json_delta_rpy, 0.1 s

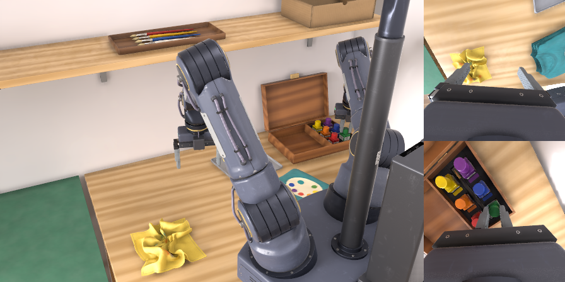R 442 -644 73, 16 -18 -97, -73 -69 0, 23. L 447 103 232, 6 -4 -100, -53 -85 0, 110. Base. Camera -443 748 962, 68 -53 -51, -63 -78 -2

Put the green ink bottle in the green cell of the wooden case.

{"right": {"position": {"x": 0.1, "y": 0.1, "z": -1.8}, "grip": 0.17}}
